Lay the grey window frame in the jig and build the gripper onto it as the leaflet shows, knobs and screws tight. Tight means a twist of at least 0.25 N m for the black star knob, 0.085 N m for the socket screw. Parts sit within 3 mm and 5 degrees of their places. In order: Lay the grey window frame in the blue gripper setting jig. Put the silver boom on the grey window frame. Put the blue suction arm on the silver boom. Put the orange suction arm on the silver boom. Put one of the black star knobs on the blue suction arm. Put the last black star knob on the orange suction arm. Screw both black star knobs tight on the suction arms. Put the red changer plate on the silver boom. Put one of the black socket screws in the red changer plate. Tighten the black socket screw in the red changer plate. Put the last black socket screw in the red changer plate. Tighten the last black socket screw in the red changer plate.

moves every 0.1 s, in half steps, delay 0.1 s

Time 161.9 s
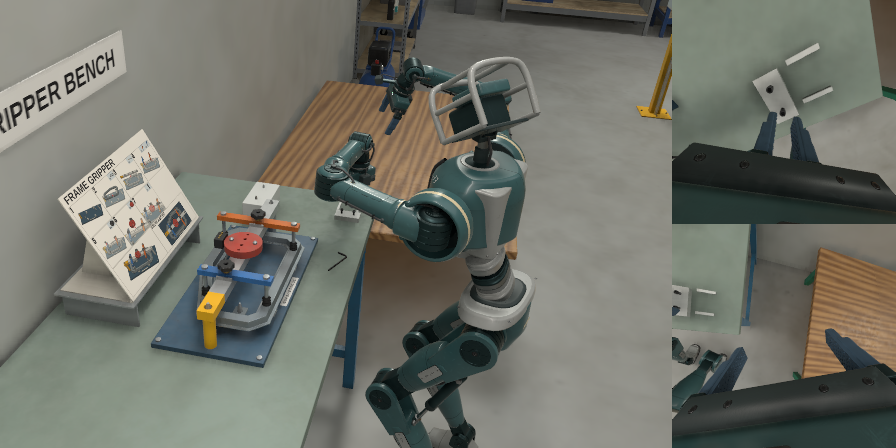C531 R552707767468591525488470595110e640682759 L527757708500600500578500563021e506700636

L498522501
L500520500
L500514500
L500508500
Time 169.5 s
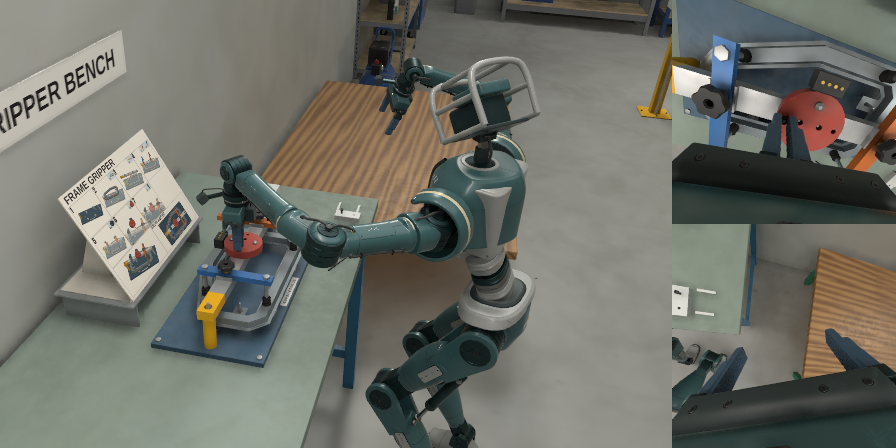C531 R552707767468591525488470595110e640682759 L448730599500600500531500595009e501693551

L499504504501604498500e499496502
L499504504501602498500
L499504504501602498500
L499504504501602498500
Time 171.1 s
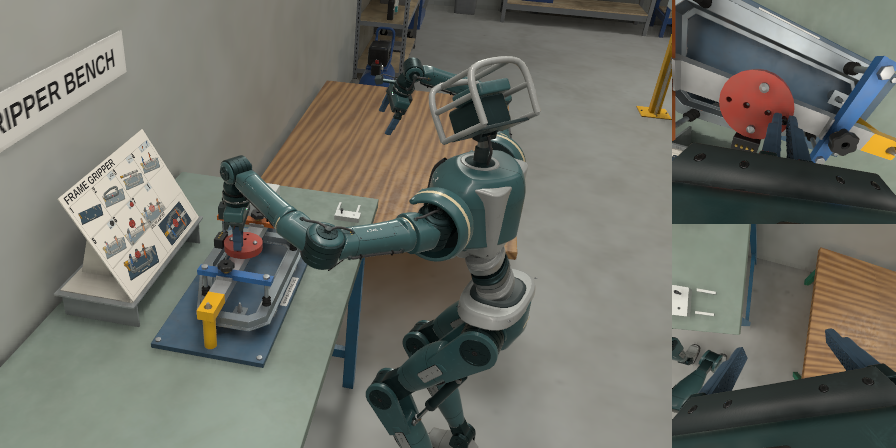C531 R552707767468591525488470595110e640682759 L448730599500600500475500403008e500694551

L501504502501558498500
L501504502501522498500
hold
hold
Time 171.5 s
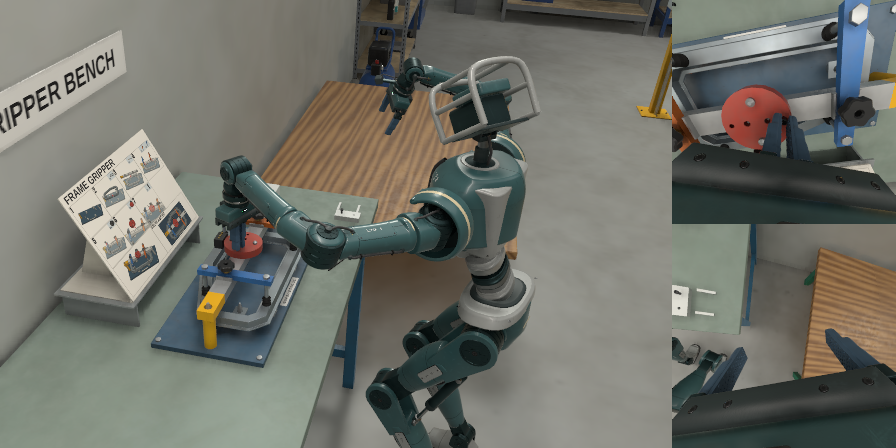C531 R552707767468591525488470595110e640682759 L448730599500600500443500418008e500694551

L501504502500500500514
L501504502498500499507
L499502502
hold
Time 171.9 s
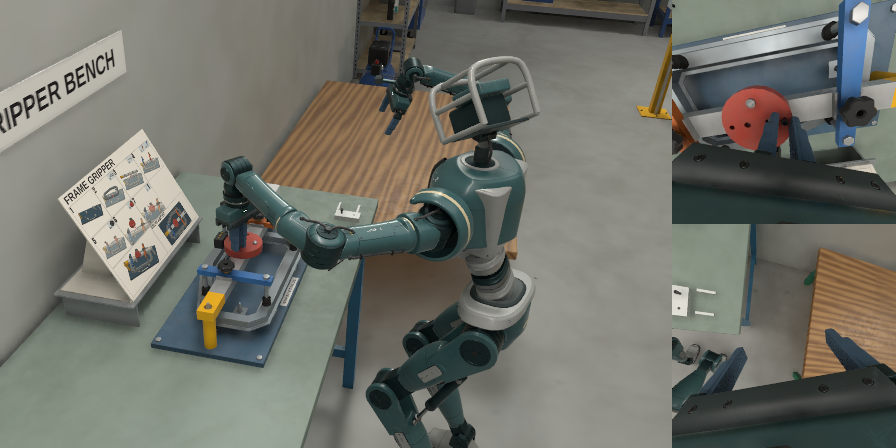C531 R552707767468591525488470595110e640682759 L448731600500600499443500418015e500694551

L500498500502492501500
L500500500502456501500
L500500500500418500500
L500500500499402502500
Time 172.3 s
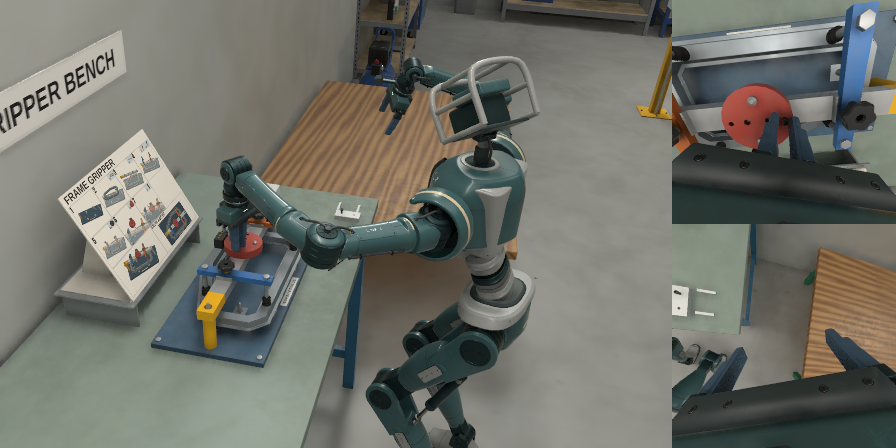C531 R552707767468591525488470595110e640682759 L448730600501600500472500404015e500694551

L500500500499398502500e502492499
L501500498500398500500
L500498500500398500500
L500500500499398502500
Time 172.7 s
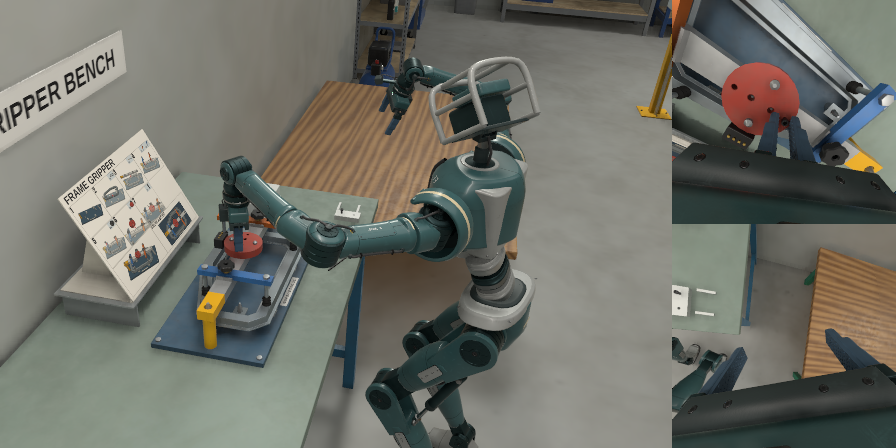C531 R552707767468591525488470595110e640682759 L448730600501600500547499412015e500693551

L500500500499398502500
L500500500499398502500
L500500500499398502500
L500500500501398502500
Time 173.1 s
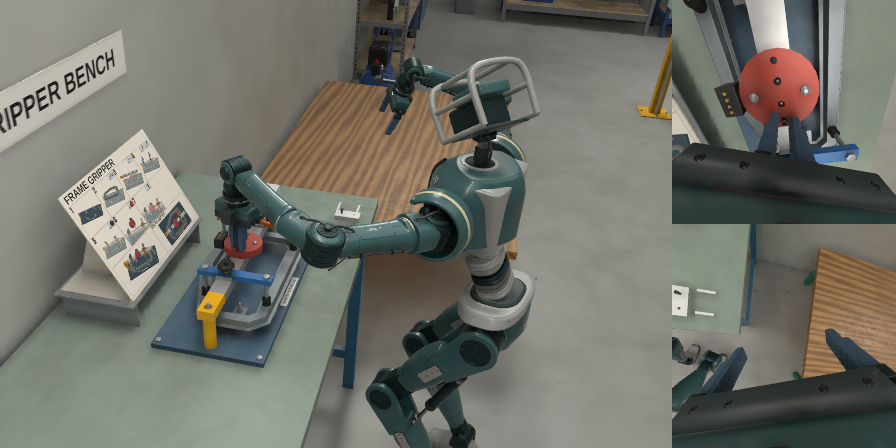C531 R552707767468591525488470595110e640682759 L448730600501600499596499471015e500694551

L500500500501396502500e503492497
L500500500500396500500
L500498500500398500500
L500500500499398502500
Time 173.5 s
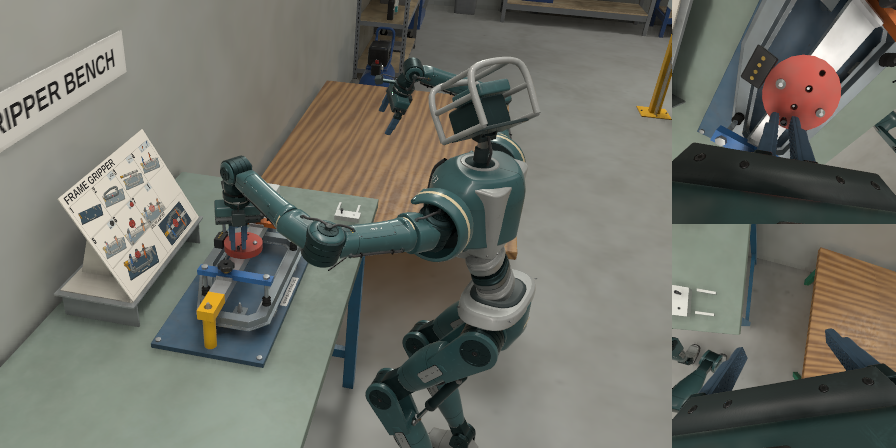C531 R552707767468591525488470595110e640682759 L448730600501600500592499538015e500693551

L500500500499398502500
L500500500499398502500
L500500500499398502500
L500500500500398500500
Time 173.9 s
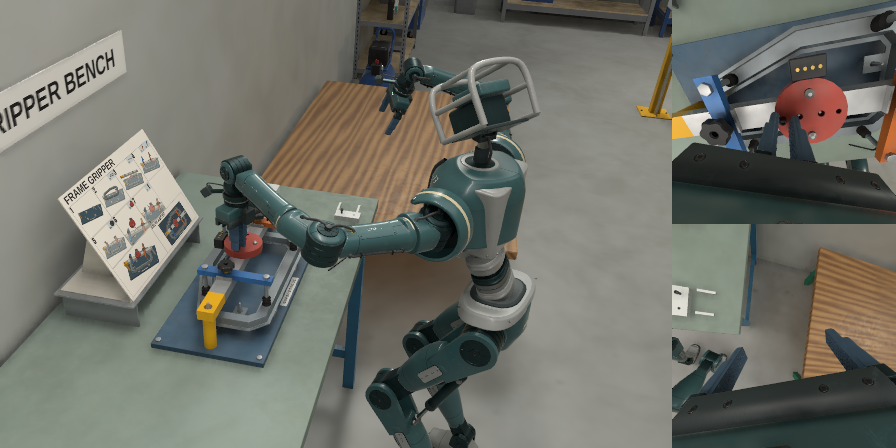C531 R552707767468591525488470595110e640682759 L448730600500600500539500592015e500693551

L500500500500398500500e502494499
L500500500499396502500
L500498500499398502500
L500500500499398502500
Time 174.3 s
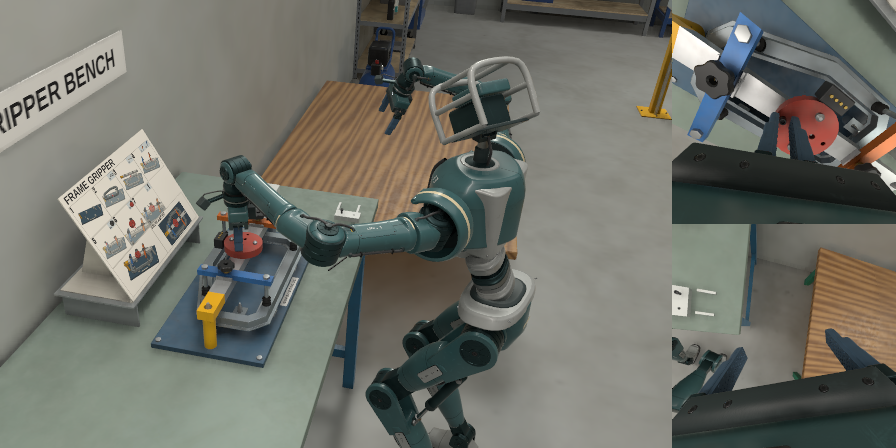C531 R552707767468591525488470595110e640682759 L448730600501600500463500593015e501693551

L500500500499396502500
L500500500499398502500
L500500500500398500500e502494499
L500500500500398500500
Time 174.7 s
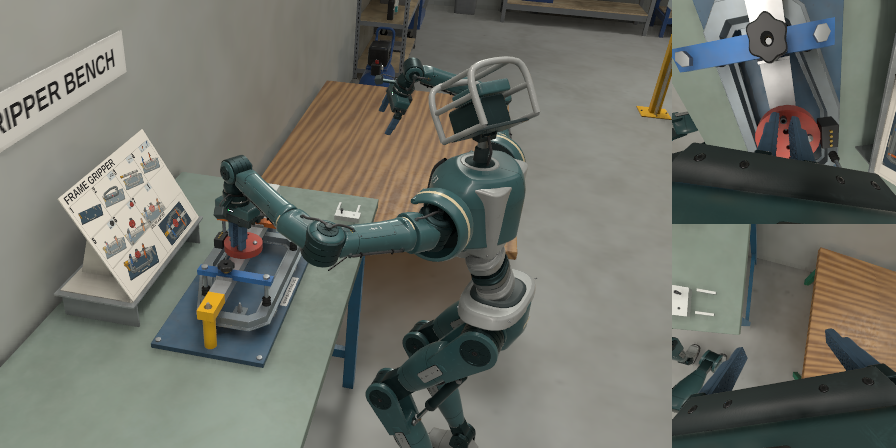C531 R552707767468591525488470595110e640682759 L448730600500600500408500540015e501692551

L500498500499398502500
L500500500499398502500
L500500500499406502500
L500500500500442500500
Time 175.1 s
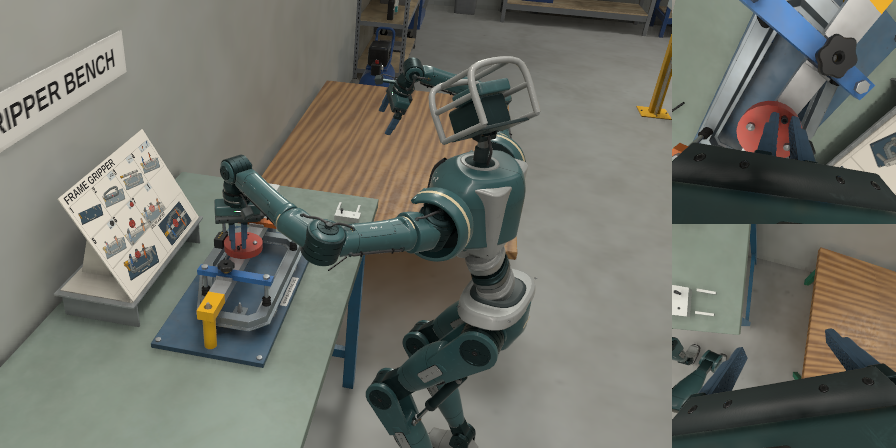C531 R552707767468591525488470595110e640682759 L448730600500600499410500457015e500692551

L500500500500480500500
hold
L500500500500500500485
hold
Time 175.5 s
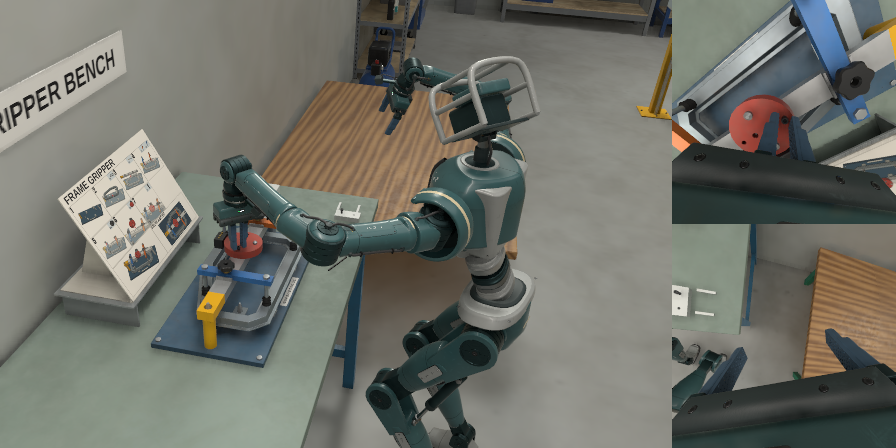C531 R552707767468591525488470595110e640682759 L448730600501600499414500448012e500692551

hold
hold
hold
hold
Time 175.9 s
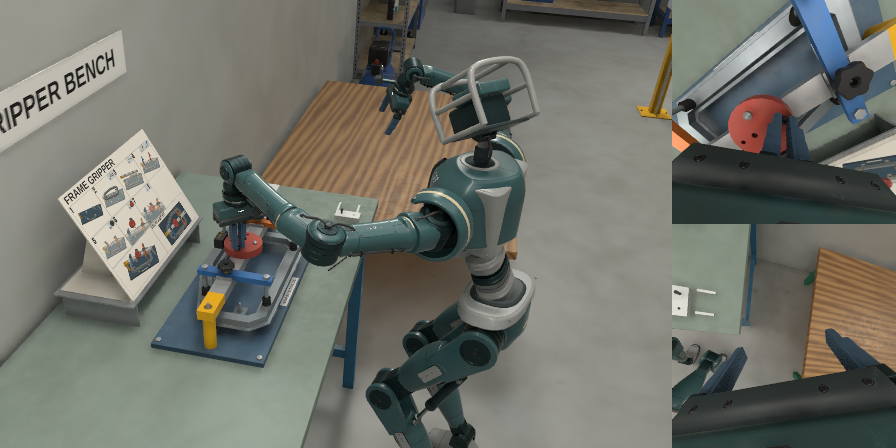C531 R552707767468591525488470595110e640682759 L447730600500600499414500448008e500692551

L502500501501546498500
L502500501501592498500
L500500500501608498500e502494499
L500500500501606498500
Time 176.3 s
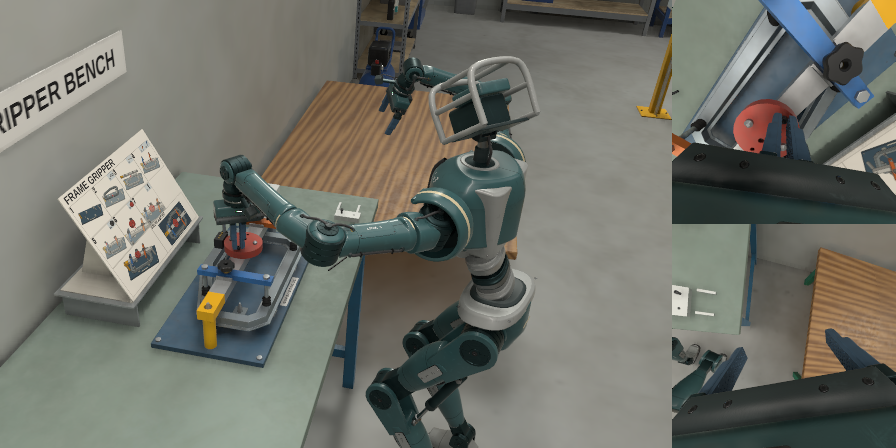C531 R552707767468591525488470595110e640682759 L448730600500600500400500491008e501692551

L500500500501606498500
L500500500501608498500
L498500499501610498500
L498500499500608500500
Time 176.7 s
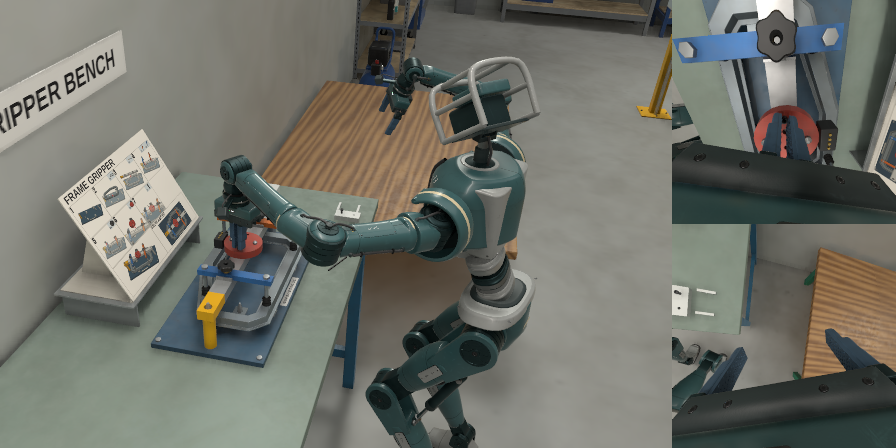C531 R552707767468591525488470595110e640682759 L448730600501600500425501566008e501693551

L498500501500608500500
L498500501500606500500
L498500501501608498500e502496499
L498500501501608498500
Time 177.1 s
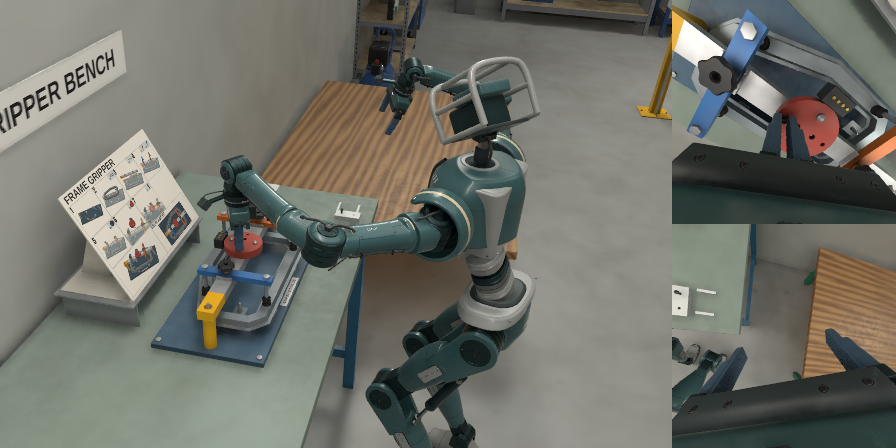C531 R552707767468591525488470595110e640682759 L448730599501600500508500600008e501693551

L497500503500608500500
L497500503502608501500
L497500503502608499500
L497500503501608498500
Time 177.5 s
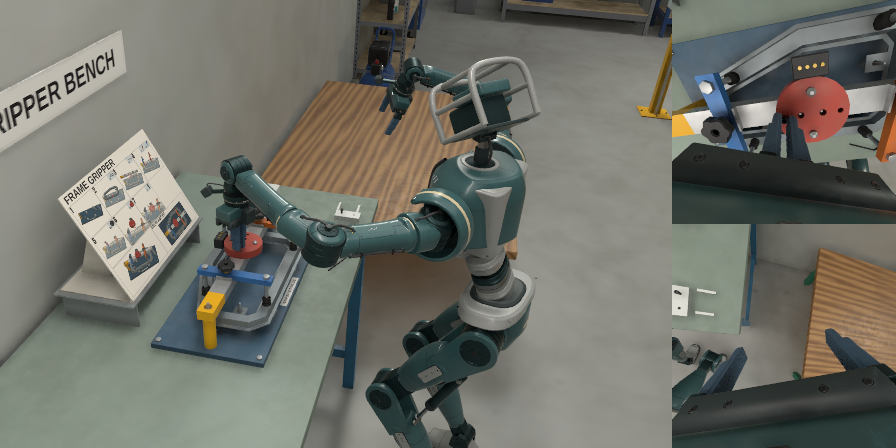C531 R552707767468591525488470595110e640682759 L448730599501600499572500570008e500693551

L498500506502608499500
L498500506502608499500e499494502
L498500506502610499500
L500500506502610499500
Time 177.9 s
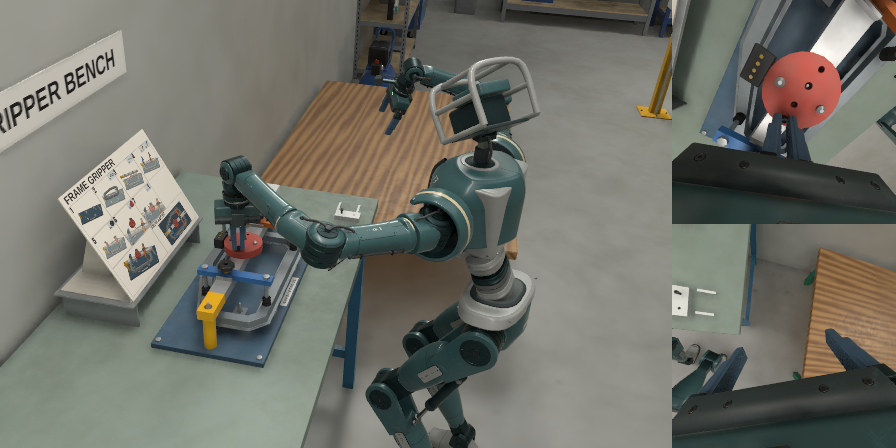C531 R552707767468591525488470595110e640682759 L448730599501600499600499495008e501693551

L501500504501608498500
L501500504501608498500
L501500504501608498500
L501500504501608496500
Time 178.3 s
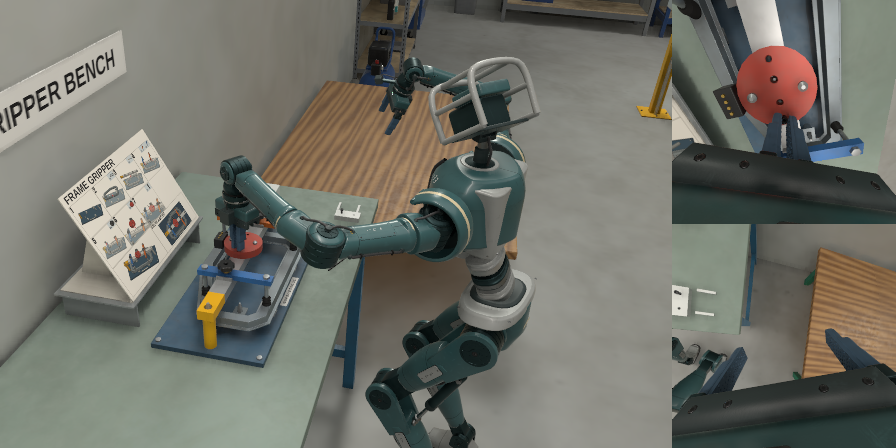C531 R552707767468591525488470595110e640682759 L447730599500600499564500423008e500694551

L503500505501608496500e499496502
L503500505501608498500
L503500503501610498500
L503500503501602498500
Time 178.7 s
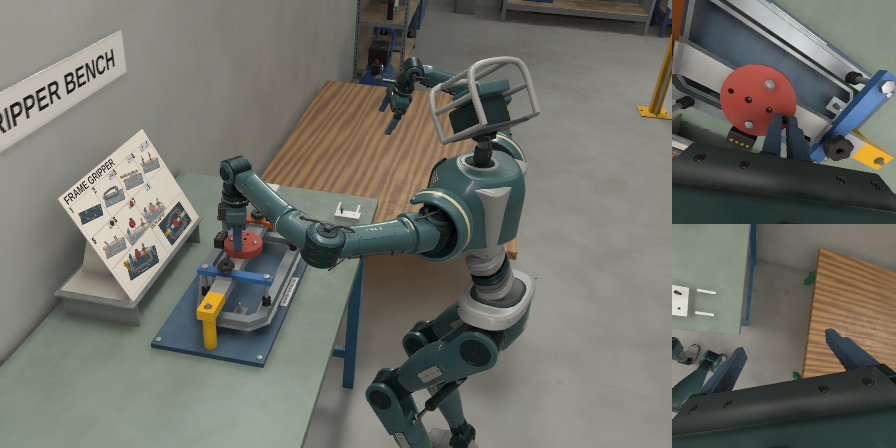C531 R552707767468591525488470595110e640682759 L447730599500600500477500403008e500694551

L503500503501562498500
L501500502501522498500
hold
hold
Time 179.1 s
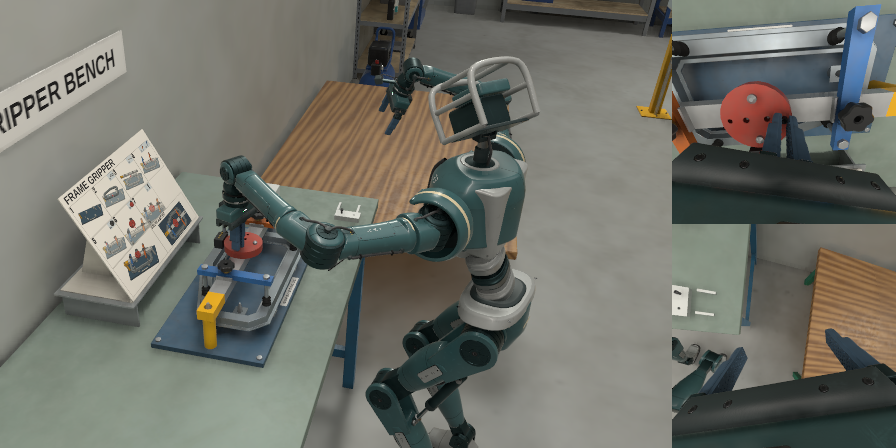C531 R552707767468591525488470595110e640682759 L447730600500600500451500413008e500694551

L502500501500500500514
L502500501500500500508
hold
hold
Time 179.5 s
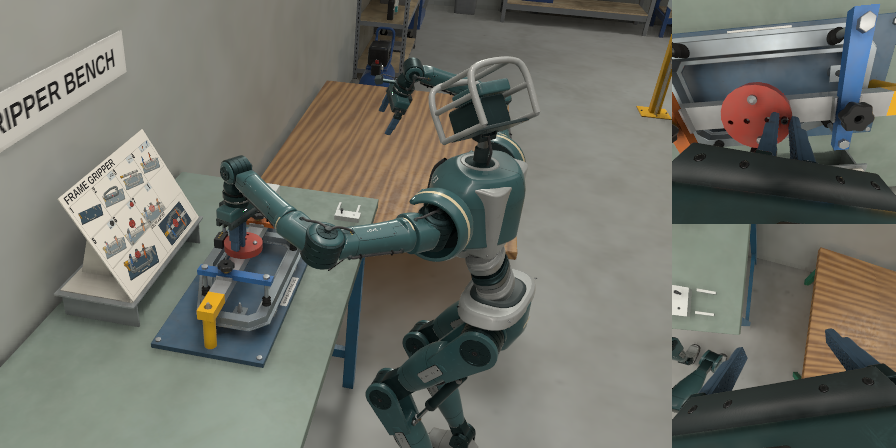C531 R552707767468591525488470595110e640682759 L448730600500600500451500413016e500694551

L500500500500490500500
L500500500500452500500
L500500500500414500500
L500500500500396500500e499492502
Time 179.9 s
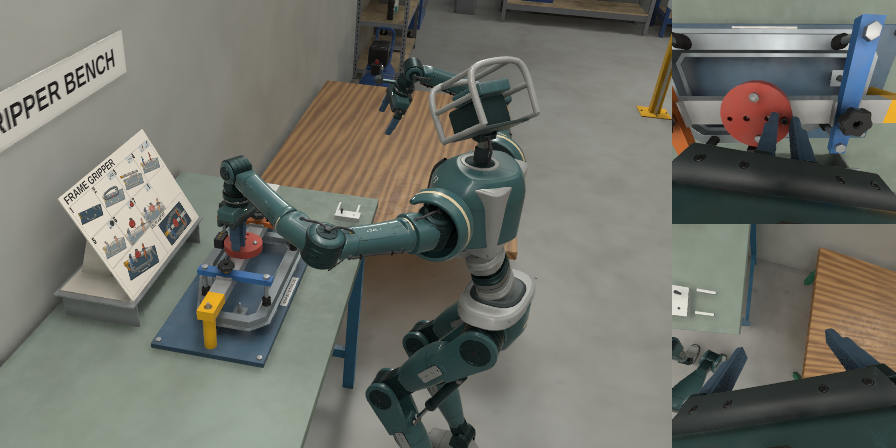C531 R552707767468591525488470595110e640682759 L448730600500600500474500403016e500694551

L500500500499392502500
L500500500499392502500
L500500500499394502500
L500500500499392502500
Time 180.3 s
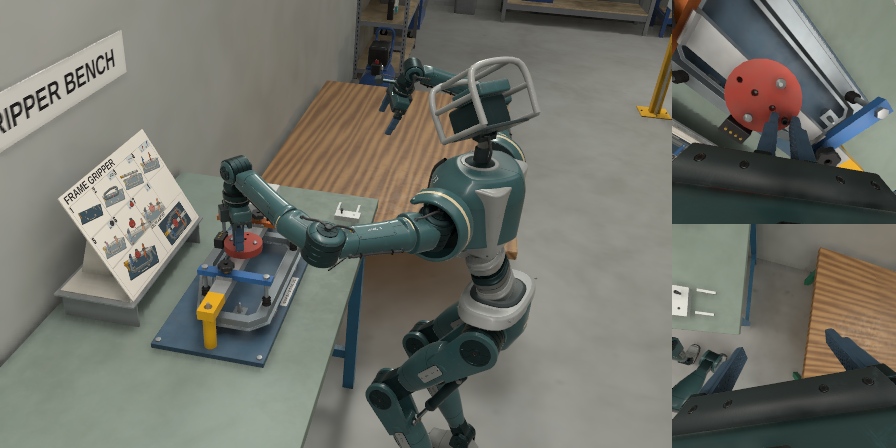C531 R552707767468591525488470595110e640682759 L448730600501600500552499415016e500694551

L500500500499392502500
L500500500501392502500
L500500500501392502500e503492497
L500500500500390500500
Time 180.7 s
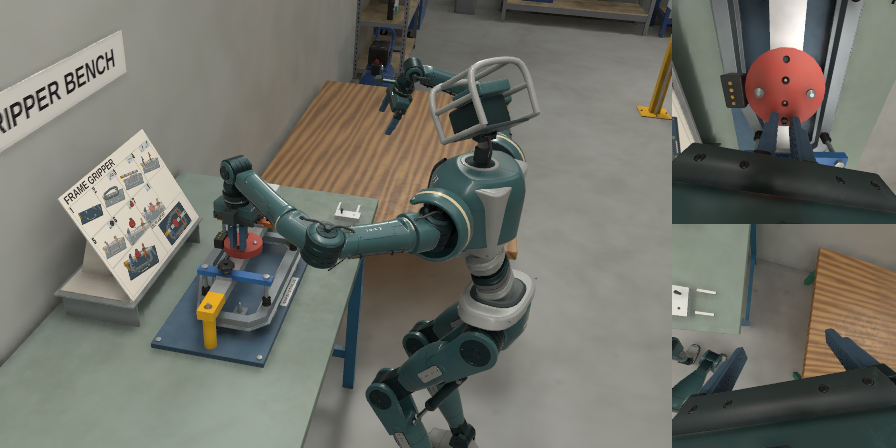C531 R552707767468591525488470595110e640682759 L447730600500600500600500491016e501693551

L500500500500392500500
L500502500499392502500
L500500500499392502500
L500500500499394502500
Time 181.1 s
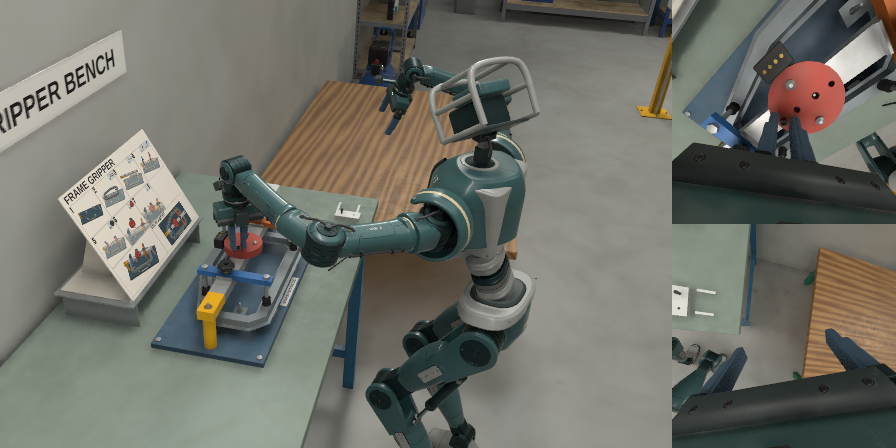C531 R552707767468591525488470595110e640682759 L448730600501600500574500567016e500693551

L500500500499392502500
L500500500499392502500
L500500500499392502500e502494499
L500500500501392502500
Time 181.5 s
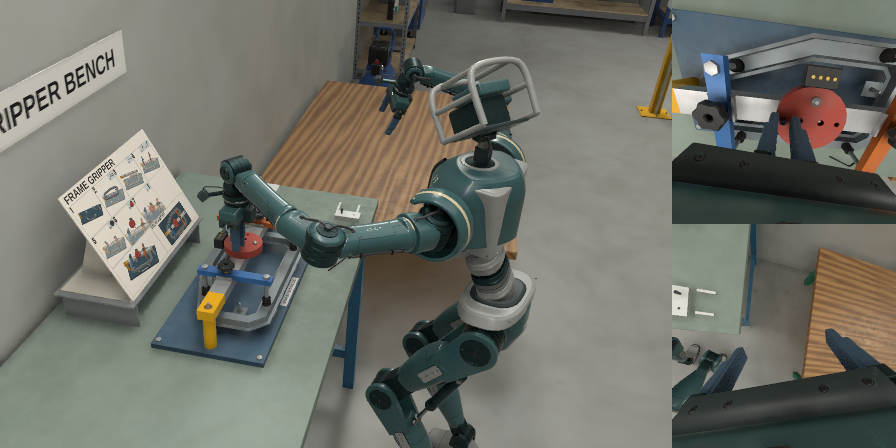C531 R552707767468591525488470595110e640682759 L447730600500600499502501600016e500693551

L500498500501392502500
L500500500500392500500
L500500500500392500500
L500500500499392502500e500494500
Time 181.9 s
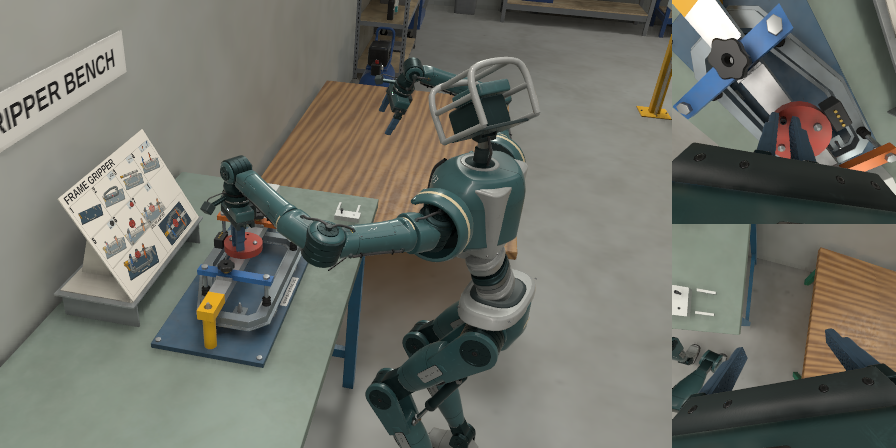C531 R552707767468591525488470595110e640682759 L448730600501600500435500576016e500693551

L500500500499392502500
L500500500500392500500
L500500500500392500500
L500500500499392502500
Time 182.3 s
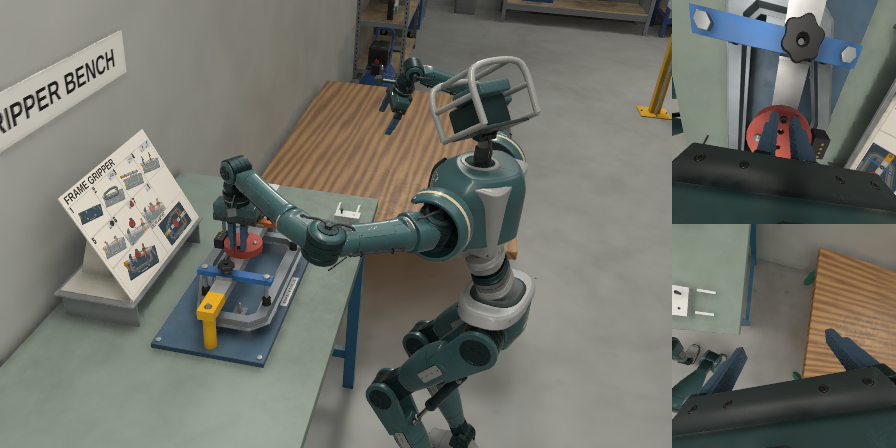C531 R552707767468591525488470595110e640682759 L448730600501600500400501504016e500693551

L500500500499400502500
L500500500500438500500
L500500500500478500500
hold
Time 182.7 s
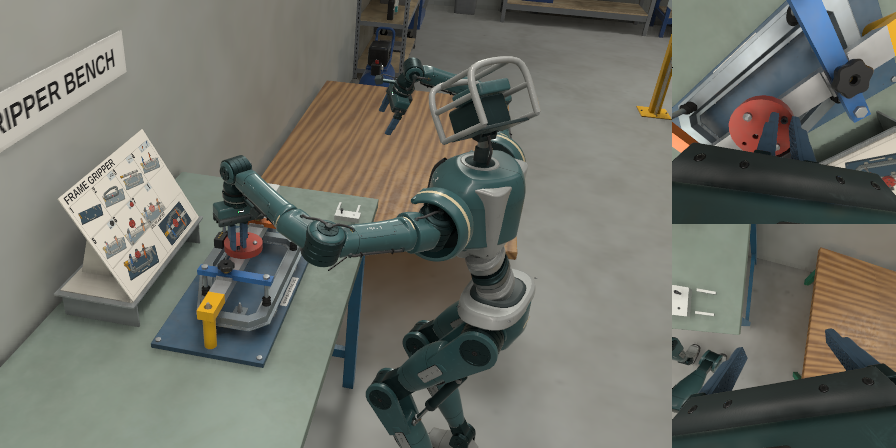C531 R552707767468591525488470595110e640682759 L447730600501600500415500448016e500693551

L500500500500500500484
hold
hold
hold
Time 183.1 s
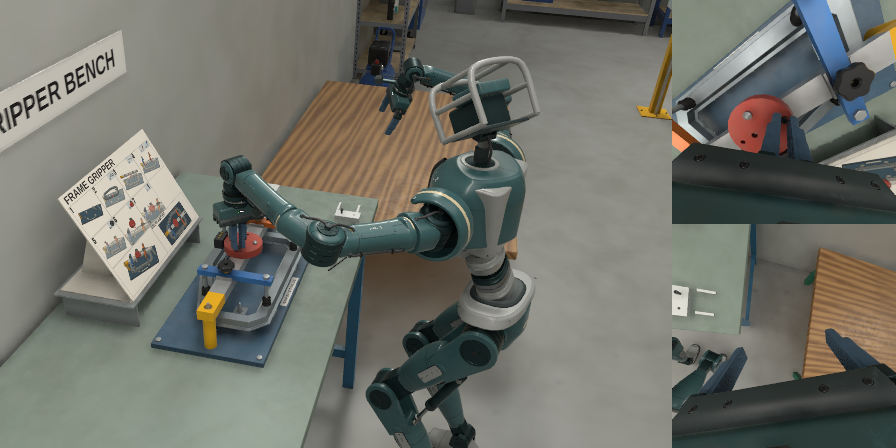C531 R552707767468591525488470595110e640682759 L447730600501600500415500447009e500693551

hold
hold
L502500501500546500500e503496497
L502500501501592498500
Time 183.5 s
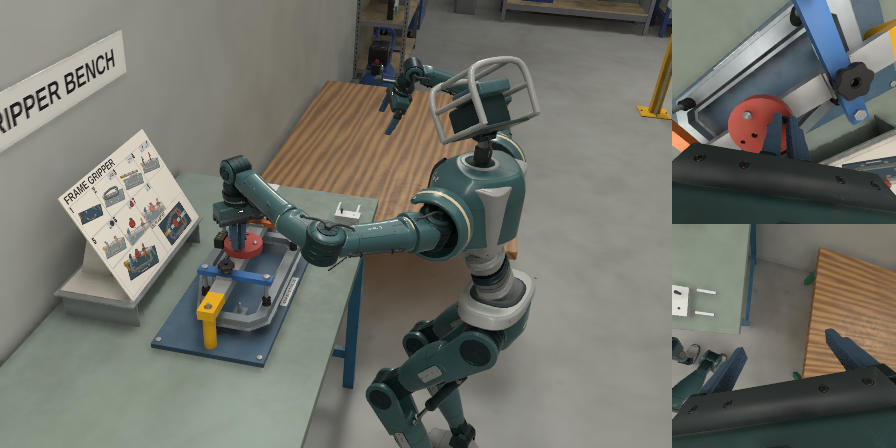C531 R552707767468591525488470595110e640682759 L447730600500600500408500460008e501692551

L500500500501606498500
L500500500501608498500
L500502500500608500500
L500502500500608500500e503496497
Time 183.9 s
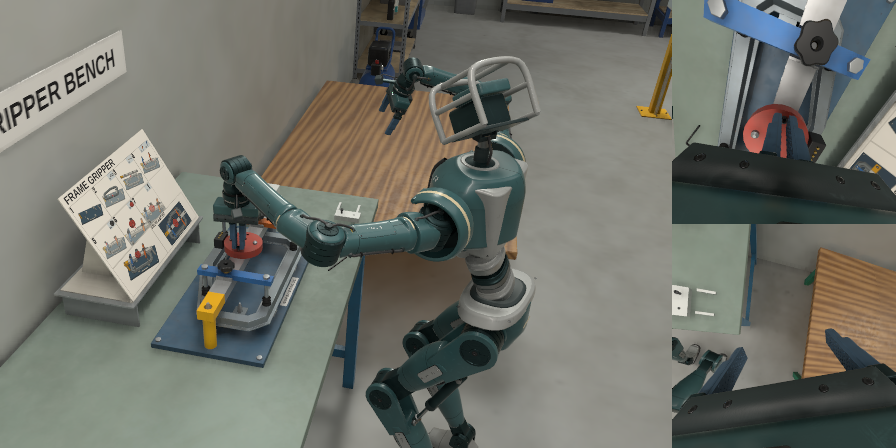C531 R552707767468591525488470595110e640682759 L448730600501600500405501530008e500693551

L498502499501608498500
L498502499501608498500
L498502501500608500500
L498502501500608500500
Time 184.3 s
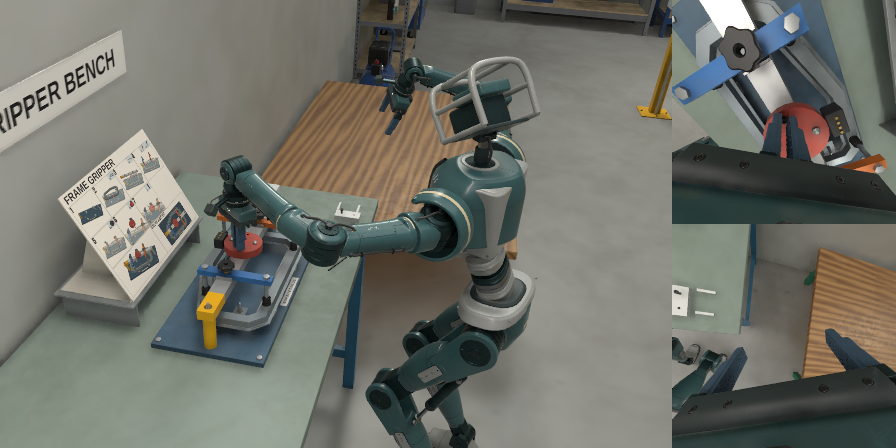C531 R552707767468591525488470595110e640682759 L448730600501600500457500590008e501693551

L498502501501608498500
L498502501501608498500
L499502502500608500500e500496500
L499502504502608501500
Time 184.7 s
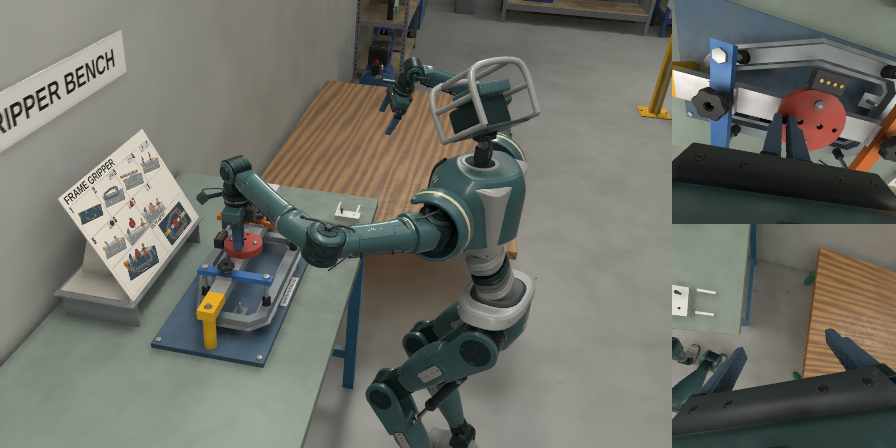C531 R552707767468591525488470595110e640682759 L448730599501600499537500593008e501693551

L499502504501608498500
L499502504501608498500
L499502504501608498500
L499502504501608498500
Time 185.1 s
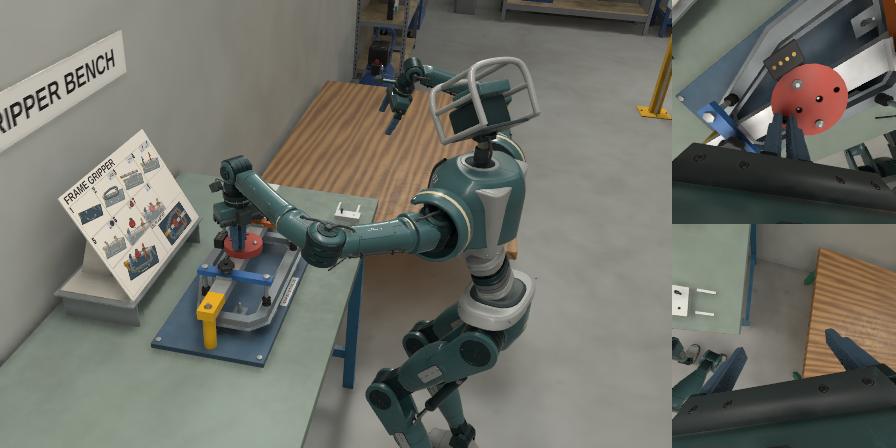C531 R552707767468591525488470595110e640682759 L448730599500600499593500537008e500694551

L499502504501610498500
L499502504502608499500e500494500
L501502504503608497500
L501502504501608498500
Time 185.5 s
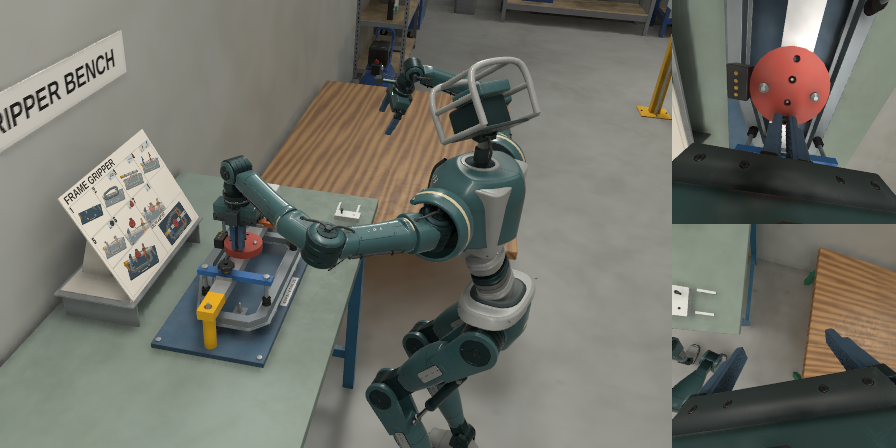C531 R552707767468591525488470595110e640682759 L448730599500600500590500457008e501693551

L501502504501608498500
L501502504501608498500
L501502504501610498500
L501502502501610496500
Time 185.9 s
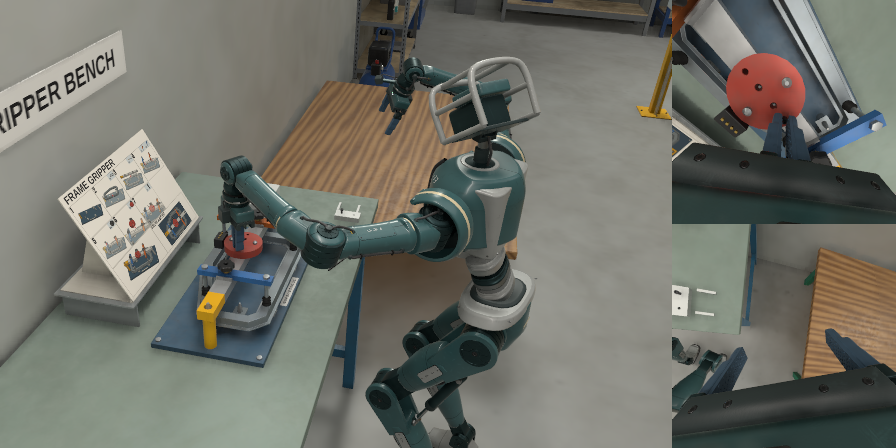C531 R552707767468591525488470595110e640682759 L447730599500600500529500404008e500694551

L501502502499608496500
L501502502499600498500e499496502
L501502502500562500500
L501502502500522500500
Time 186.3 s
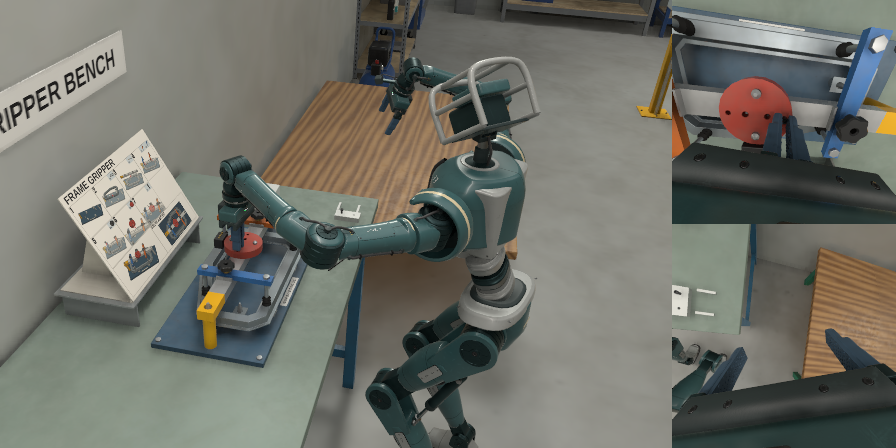C531 R552707767468591525488470595110e640682759 L447730599500600500454500411008e500694551

hold
hold
L501502502501500498514
L501502502501500498508
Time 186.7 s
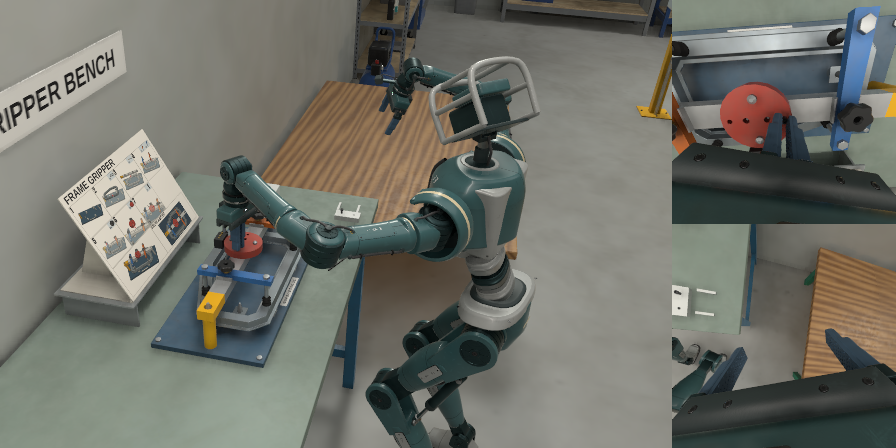C531 R552707767468591525488470595110e640682759 L448730600501600500452500412013e500694551

L500502500500498500500
hold
L500500500500492500500
L500500500500454500500
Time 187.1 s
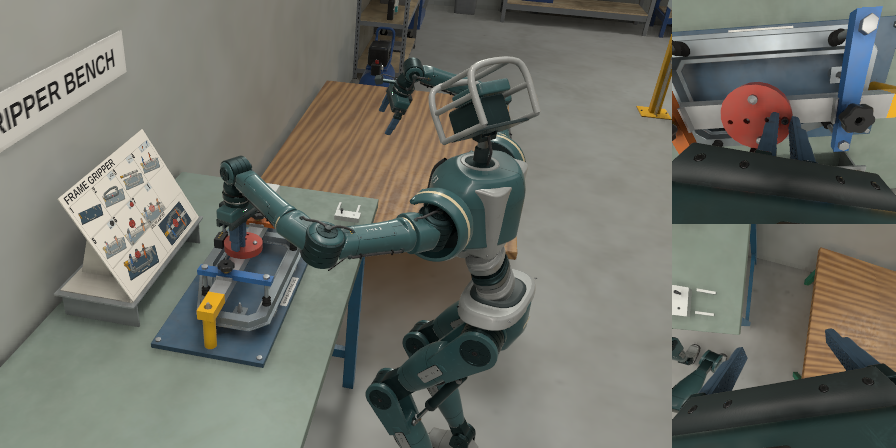C531 R552707767468591525488470595110e640682759 L448730600501600500453500412016e500694551

L500500500499414502500
L500500500499396502500
L500500500499392502500
L500500500499392502500e502492499
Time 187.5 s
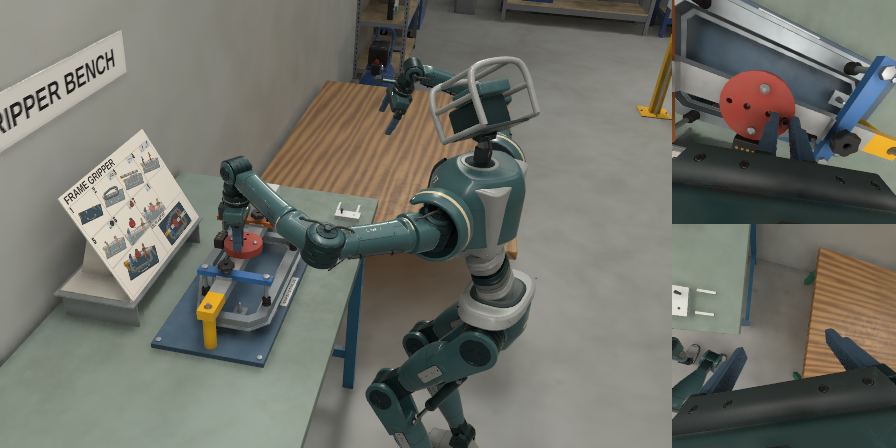C531 R552707767468591525488470595110e640682759 L448731600501600500515499401016e500694551

L500498500501392502500
L500498500501392502500
L500500500500392500500
L500502500500392500500
